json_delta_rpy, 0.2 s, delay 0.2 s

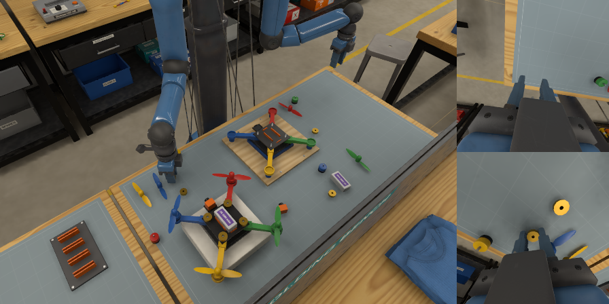R 354 -373 819, 0 0 -100, 86 -50 0, 25. L 191 480 910, 0 0 -100, 18 -98 0, 33. Base. Camera 984 -478 1720, -55 29 -78, 47 88 0

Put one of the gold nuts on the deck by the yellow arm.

{"right": {"position": {"x": 0.0, "y": 0.1, "z": 5.7}, "grip": 0.00}}
